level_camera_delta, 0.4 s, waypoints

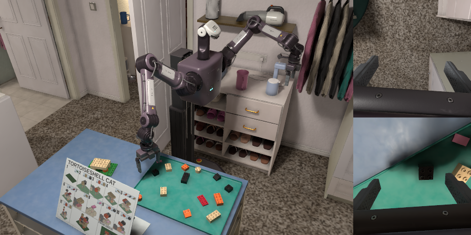R -178 1114 1167, 0 100 0, 77 0 64, 108. L 691 898 1687, 0 100 0, 57 0 82, 110. Base. Camera 2036, -2 57 82, 100 3 0

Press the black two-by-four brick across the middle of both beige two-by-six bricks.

R648506474500448499500 L500500500 B500500500
